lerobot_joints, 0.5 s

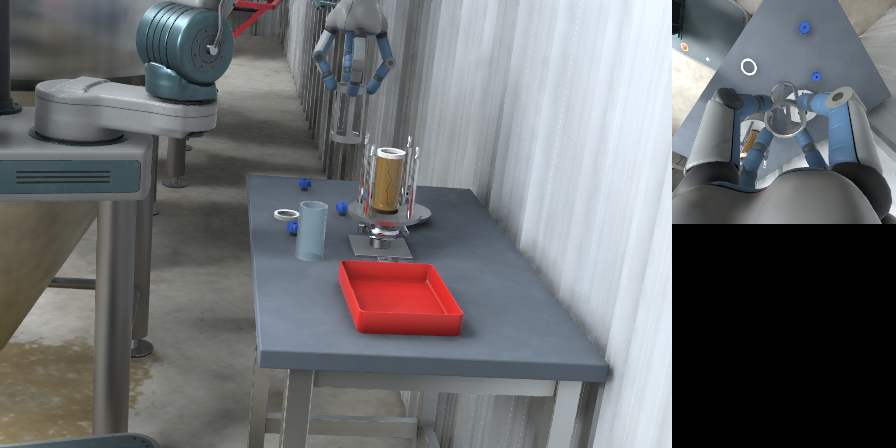R joints 31 -58 18 92 0 70 42, 556 95 247, 0 0 -100, 97 -26 0, 51, tips 0 -33 157, 36 0 157, 0 37 157, -34 0 157. Torso joints 586. Camera -151 -1603 577, 36 88 -31, 93 -35 10
{"j1.pos": 30.6, "j2.pos": -57.6, "j3.pos": 18.2, "j4.pos": 92.4, "j5.pos": 0.1, "j6.pos": 69.6, "j7.pos": 41.9, "grip.pos": 32, "thumb_x.pos": 0.0, "thumb_y.pos": -33.4, "thumb_z.pos": 157.2, "index_x.pos": 35.8, "index_y.pos": 0.0, "index_z.pos": 157.3, "middle_x.pos": 0.0, "middle_y.pos": 36.9, "middle_z.pos": 157.4, "ring_x.pos": -34.2, "ring_y.pos": 0.0, "ring_z.pos": 157.2, "t1.pos": 586.1}

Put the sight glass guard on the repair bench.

{"j1.pos": 29.9, "j2.pos": -62.2, "j3.pos": 30.3, "j4.pos": 95.9, "j5.pos": -0.2, "j6.pos": 53.8, "j7.pos": 47.4, "grip.pos": 23, "thumb_x.pos": 0.0, "thumb_y.pos": -21.4, "thumb_z.pos": 153.4, "index_x.pos": 17.1, "index_y.pos": 0.0, "index_z.pos": 150.6, "middle_x.pos": 0.0, "middle_y.pos": 18.9, "middle_z.pos": 151.2, "ring_x.pos": -16.3, "ring_y.pos": 0.0, "ring_z.pos": 150.5, "t1.pos": 586.5}
